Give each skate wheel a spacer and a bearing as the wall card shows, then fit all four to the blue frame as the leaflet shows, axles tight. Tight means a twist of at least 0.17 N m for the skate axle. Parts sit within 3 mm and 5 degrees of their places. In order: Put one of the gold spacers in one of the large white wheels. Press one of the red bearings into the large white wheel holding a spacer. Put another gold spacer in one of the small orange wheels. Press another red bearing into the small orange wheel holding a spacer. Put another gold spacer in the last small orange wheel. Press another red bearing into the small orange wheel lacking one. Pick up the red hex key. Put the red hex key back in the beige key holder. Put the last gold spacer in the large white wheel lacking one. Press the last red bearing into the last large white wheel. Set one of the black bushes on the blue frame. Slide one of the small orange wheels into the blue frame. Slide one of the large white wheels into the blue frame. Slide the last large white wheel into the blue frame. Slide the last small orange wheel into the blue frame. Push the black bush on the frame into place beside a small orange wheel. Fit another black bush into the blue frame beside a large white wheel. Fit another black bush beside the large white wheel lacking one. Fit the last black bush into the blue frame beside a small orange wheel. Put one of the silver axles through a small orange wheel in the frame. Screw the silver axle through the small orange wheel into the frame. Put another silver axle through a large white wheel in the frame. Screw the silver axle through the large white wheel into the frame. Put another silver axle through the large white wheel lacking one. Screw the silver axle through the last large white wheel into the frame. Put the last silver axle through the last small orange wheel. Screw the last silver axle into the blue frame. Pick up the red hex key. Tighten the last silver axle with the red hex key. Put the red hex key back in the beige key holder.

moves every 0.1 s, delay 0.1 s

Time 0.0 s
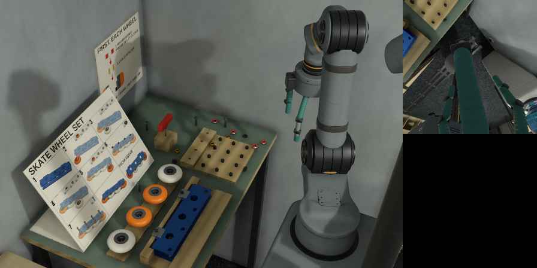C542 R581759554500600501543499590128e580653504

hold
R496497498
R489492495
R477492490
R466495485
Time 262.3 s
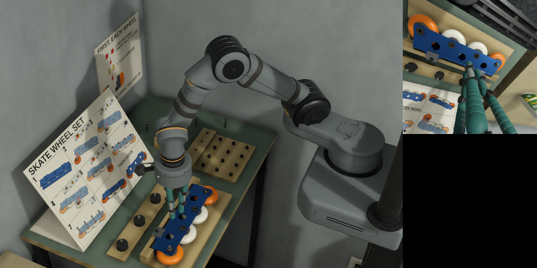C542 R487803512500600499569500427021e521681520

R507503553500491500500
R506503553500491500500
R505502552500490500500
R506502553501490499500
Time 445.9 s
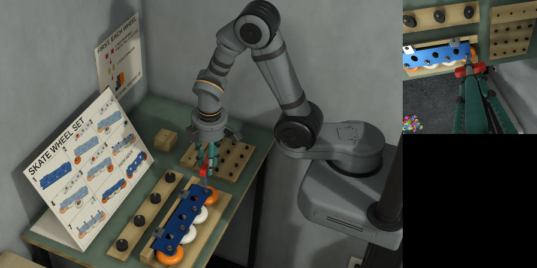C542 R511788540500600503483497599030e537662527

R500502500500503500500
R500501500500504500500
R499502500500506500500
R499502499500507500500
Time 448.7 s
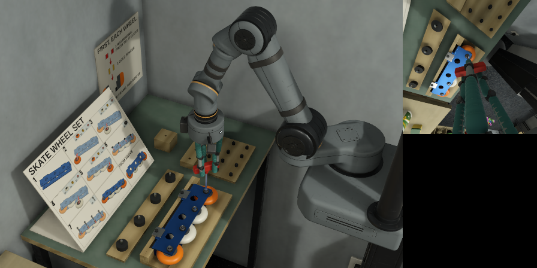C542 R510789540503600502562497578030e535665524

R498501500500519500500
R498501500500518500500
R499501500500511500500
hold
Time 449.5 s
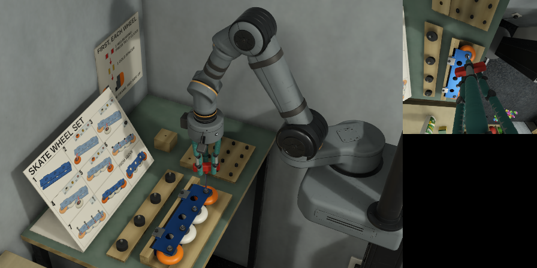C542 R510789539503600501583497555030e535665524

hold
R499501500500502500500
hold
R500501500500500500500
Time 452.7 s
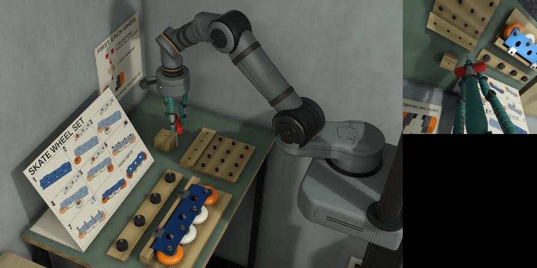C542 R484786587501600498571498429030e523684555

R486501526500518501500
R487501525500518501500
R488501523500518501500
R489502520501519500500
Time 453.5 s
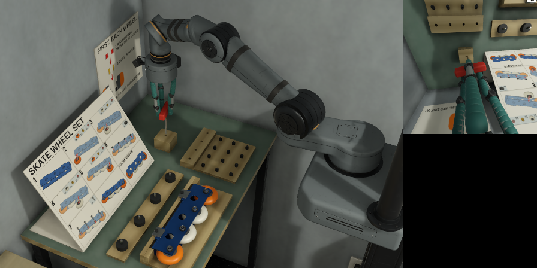C542 R474788606500600497523497403030e518702570

R499504502500508500500
R499501500500503500500
hold
hold
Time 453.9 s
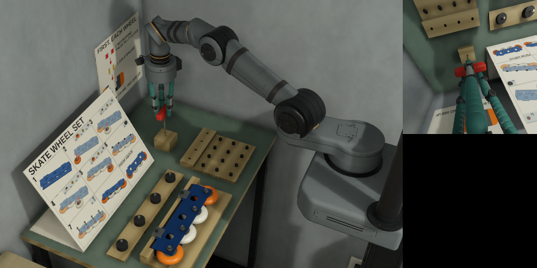C542 R474790607500600497509497400030e518705571

R501502501498500500500
R502503501497500500500
R502503502497500500500
R501502501
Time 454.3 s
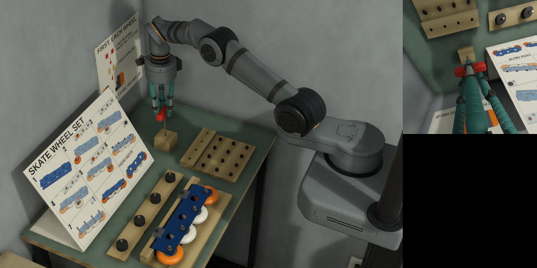C542 R474790607500600495509495401030e518706573

hold
R500501499
hold
R500501500
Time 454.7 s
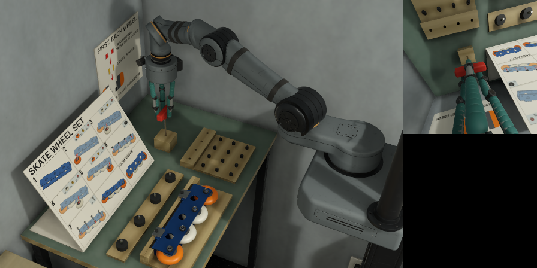C542 R474791607500600494509494401030e518707574

R500502500
R500503500
R500505500
R500506500
hold
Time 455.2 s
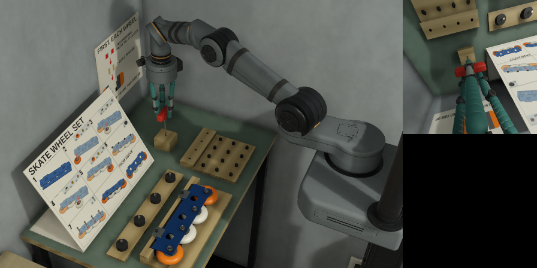C542 R474792607499600494509494401030e518708574

hold
hold
hold
R500506500
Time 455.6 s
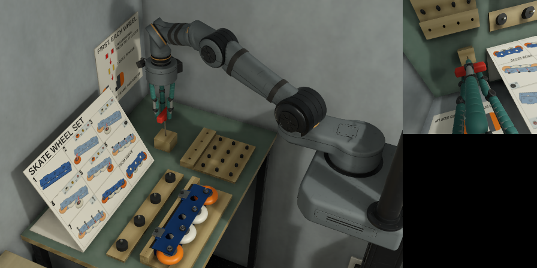C542 R474793607499600494509494401030e518708574

R500513500
R500515499
R500514499
R500511499
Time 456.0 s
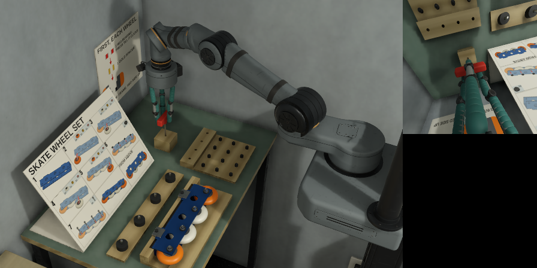C542 R474797607500600494509494401030e517710574

R500508500
R500504500
R500502500500500500524
hold
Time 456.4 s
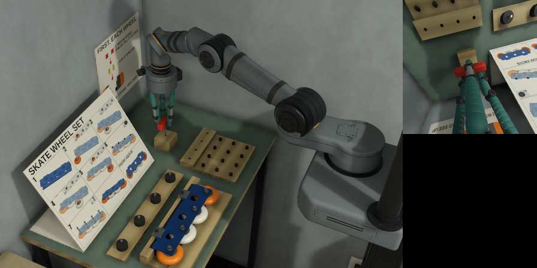C542 R474801607500600494509494401030e517712574

hold
R501500500
hold
R500500500
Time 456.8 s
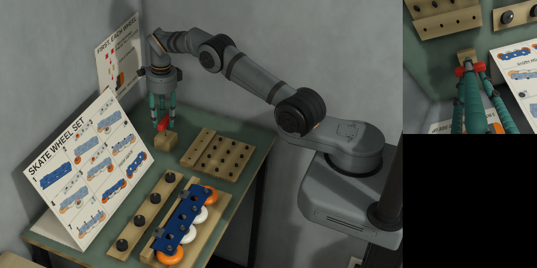C542 R474801607500600494509494401046e517712574

R499498500500500500516
R499491500
R500482500
R501471500
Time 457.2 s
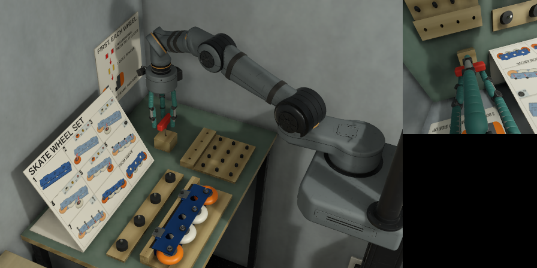C542 R474800607500600494509494401057e517711574

R504464498
R516470490500500500500
R529481480501500500500
R536489472
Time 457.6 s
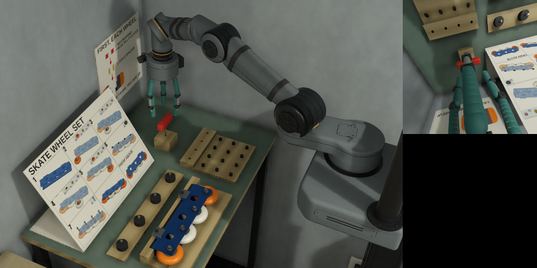C542 R477787606499600494509494401070e520700571

R538492470502500499500
R538495473
R537496474501500498500
R533497477501500498500
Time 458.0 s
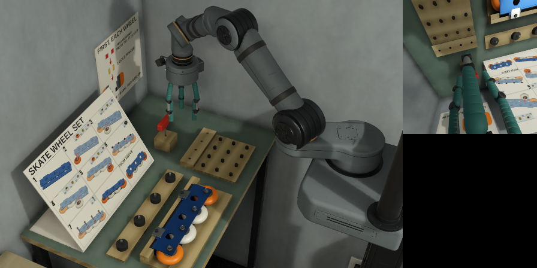C542 R493783594498600497509497400070e529683558

R528499479501500498500
R520503485501500498500
R512506491501500499500
R505505497e501503495
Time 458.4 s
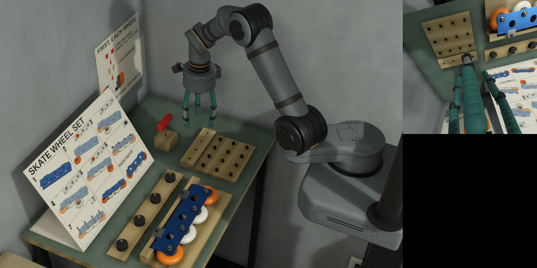C542 R505782586499600500509500400070e536675549

R501502499500500499500
hold
hold
hold
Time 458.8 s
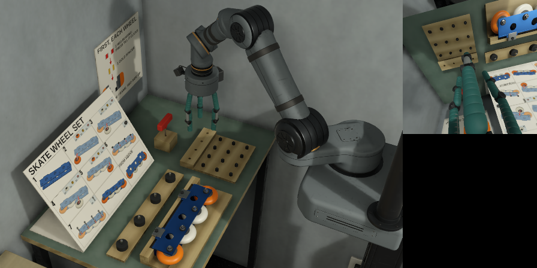C542 R506784585500600500509500400070e536676547

hold
R500500501
hold
hold
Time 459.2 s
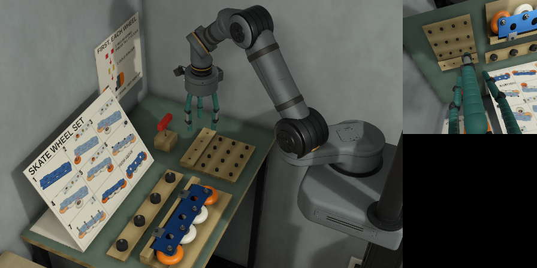C542 R506784585500600500509500400070e536676547

hold
hold
hold
hold
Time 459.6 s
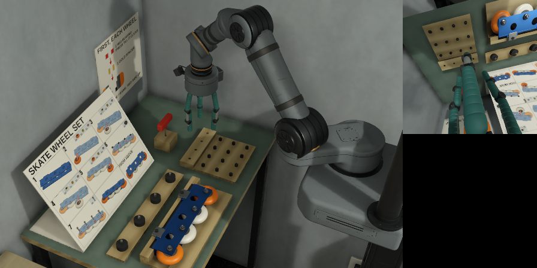C542 R506784585500600500509500400070e536676548

done
